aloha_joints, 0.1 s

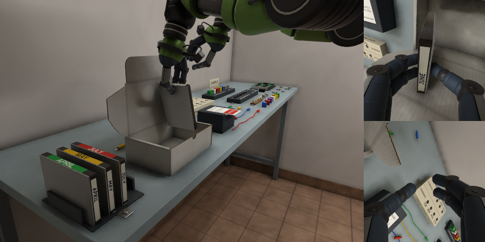R joints 2 6 107 12 -106 16, 602 -212 262, 72 0 -69, 66 -32 68, 24, tips 0 -21 146, 12 20 147, -12 20 147. L joints -28 17 86 -20 -101 -59, 562 -33 199, 22 -39 -90, 0 92 -39, 10, tips 0 14 144, 12 -13 146, -12 -13 146. Torso joints 843. Camera 171 544 315, 51 -81 -30, -84 -54 1
[-0.496, 0.297, 1.500, -0.357, -1.769, -1.034, 0.08, 0.000, 0.014, 0.144, 0.012, -0.013, 0.146, -0.012, -0.013, 0.146, 0.029, 0.102, 1.875, 0.212, -1.843, 0.281, 0.19, 0.000, -0.021, 0.146, 0.012, 0.020, 0.147, -0.012, 0.020, 0.147, 0.843]

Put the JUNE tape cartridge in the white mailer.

[-0.485, 0.292, 1.405, -0.305, -1.651, -0.997, 0.00, 0.000, -0.009, 0.133, 0.012, 0.009, 0.135, -0.012, 0.009, 0.136, 0.029, 0.102, 1.875, 0.212, -1.843, 0.281, 0.19, 0.000, -0.021, 0.145, 0.012, 0.021, 0.147, -0.012, 0.021, 0.147, 0.843]
